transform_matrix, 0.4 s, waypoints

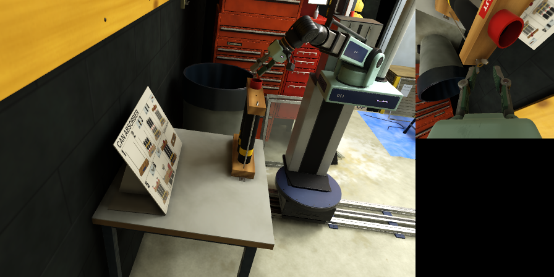R 392 -519 358, -11 -61 -79, 58 -69 44, 36. Camera 1521 -625 731, -84 -5 -54, -12 99 9
matrix: 0.808 0.578 -0.114 0.392 0.404 -0.685 -0.606 -0.519 -0.428 0.444 -0.787 0.358; gripper: 0.036

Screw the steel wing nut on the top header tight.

matrix: 0.989 -0.144 -0.032 0.392 -0.147 -0.979 -0.140 -0.523 -0.011 0.143 -0.990 0.361; gripper: 0.030
